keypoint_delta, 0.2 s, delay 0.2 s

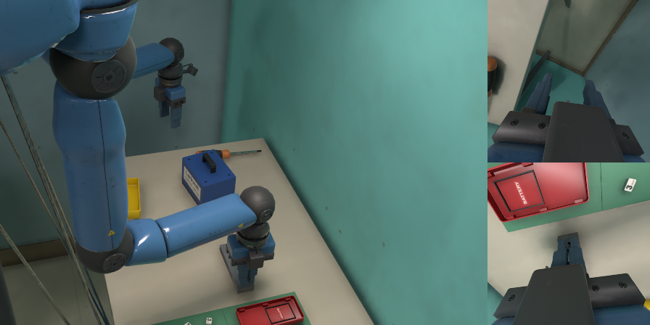R 94 1028 862, 0 100 0, -96 0 -29, 8. L -134 1016 1442, 0 100 0, -60 0 80, 55. Base. Camera 1076, 5 63 78, 100 -9 0

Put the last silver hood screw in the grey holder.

R500503500493499497508499502 L500500500 B500500500
